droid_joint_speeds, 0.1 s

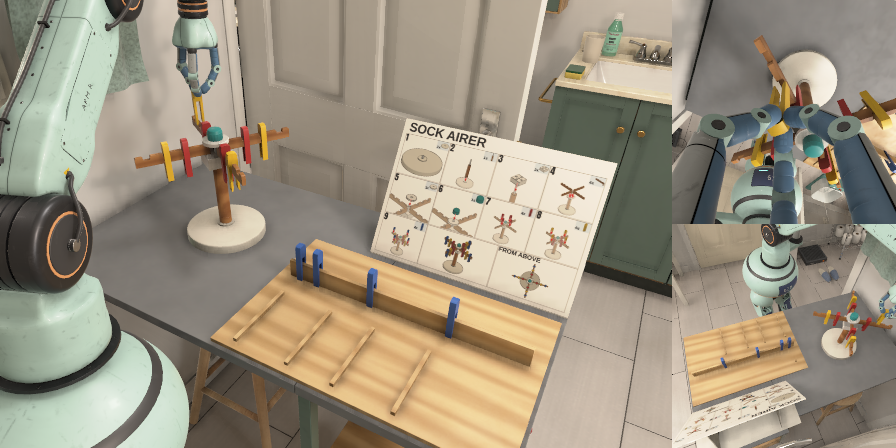R joints 1 40 54 3 84 111, 617 -4 1133, -5 4 -100, -38 -92 -2, 7, tips 0 -12 147, 7 4 146, -13 7 147. Torso joints 315. Base. Camera -498 -434 1540, 83 10 -55, 12 -99 0

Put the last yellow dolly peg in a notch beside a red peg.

[0.01, 0.08, 0.01, 0.02, -0.03, -0.05, 1.00, 0.000, 0.000, 0.000, 0.000, 0.000, 0.000, 0.000, 0.000, 0.000, 0.000, 0.000, 0.000, 0.00]
